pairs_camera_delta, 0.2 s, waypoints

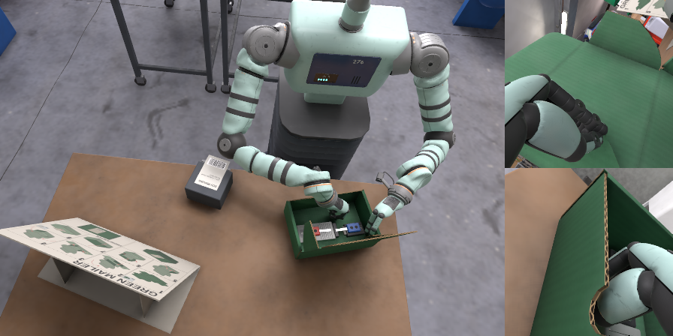R 259 149 1102, -9 50 86, 96 27 -6, 0, tips 12 42 99, 21 37 104, 3 38 104. L 323 174 942, -36 86 36, 57 -10 82, 0, tips 10 -35 102, 18 -38 104, 3 -42 106. Base. Camera 1023, 4 -51 -86

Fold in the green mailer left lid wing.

R: position x=-1 y=+2 z=+5 rotation rx=+0.1 ry=-0.2 rz=+0.1 grip=+1 thumb thumb_x=-6 thumb_y=-3 thumb_z=+1 index index_x=+3 index_y=+5 index_z=+2 middle middle_x=+0 middle_y=+3 middle_z=+2 | L: position x=+6 y=-21 z=+14 rotation rx=+0.7 ry=+0.0 rz=+3.0 thumb thumb_x=+0 thumb_y=-2 thumb_z=-1 index index_x=-1 index_y=+0 index_z=+0 middle middle_x=-1 middle_y=+0 middle_z=+0 | base forward=+0 left=+0 turn_left=+0.0
